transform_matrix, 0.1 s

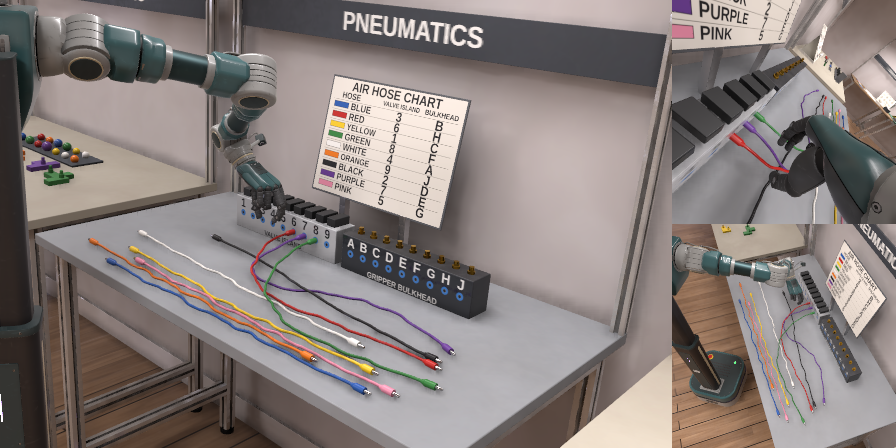R 314 -572 106, -6 -6 -100, -75 -65 8, 40, tips 15 19 124, 24 74 125, 7 74 125, -10 40 66, -22 39 59. Base. Camera -1469 -253 714, 91 -25 -32, -25 -97 6
matrix: 0.657 -0.752 -0.055 0.314 -0.754 -0.654 -0.055 -0.572 0.005 0.078 -0.997 0.106; gripper: 0.040; thumb: 0.015 0.019 0.124; index: 0.024 0.074 0.125; middle: 0.007 0.074 0.125; ring: -0.010 0.040 0.066; little: -0.022 0.039 0.059
base: 0.000 0.000 0.000

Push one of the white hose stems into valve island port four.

matrix: 0.791 -0.610 -0.040 0.329 -0.612 -0.790 -0.049 -0.525 -0.002 0.063 -0.998 0.109; gripper: 0.039; thumb: 0.015 0.019 0.125; middle: 0.007 0.075 0.125; ring: -0.010 0.040 0.065; little: -0.021 0.039 0.059
